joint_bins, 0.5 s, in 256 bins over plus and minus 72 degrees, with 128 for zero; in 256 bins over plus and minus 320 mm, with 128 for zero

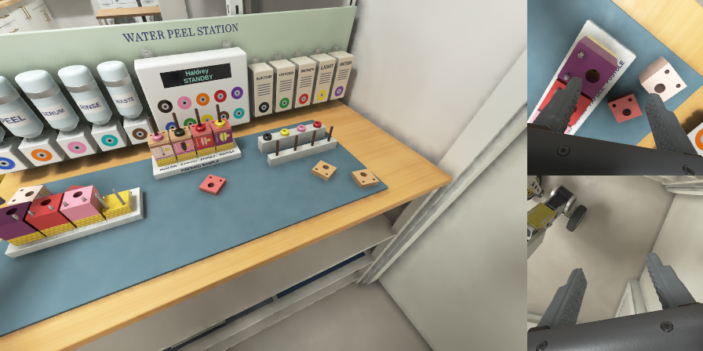R joints 128 90 -92 136 -63 115 1, 240 -330 254, 0 0 -100, 76 -65 0, 64. L joints 114 76 -115 85 96 -89 -40, 423 491 137, 0 0 -100, 74 68 0, 68. Torso joints 419. Base. Head -3 45. Camera 121 -5 445, 71 -4 -71, -6 -100 0

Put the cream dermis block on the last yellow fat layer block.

128 128 128 128 128 128 128 148 110 110 131 91 136 139 177 157 128 128 128 128 128 128
